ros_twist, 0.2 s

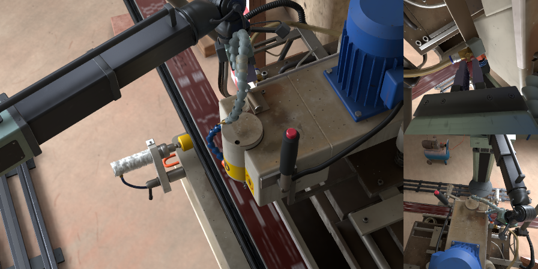R 769 120 1150, 9 -34 -94, -26 -91 31, 11. Base. Camera 414 -734 2308, 15 54 -83, 93 -37 -8

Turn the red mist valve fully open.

twist: {linear: {x: 0.004, y: 0.015, z: 0.000}, angular: {x: 0.12, y: -0.28, z: -0.55}}
gripper: {position: 0.000}
cmd_vel: {linear: {x: 0.000, y: 0.000}, angular: {z: 0.00}}
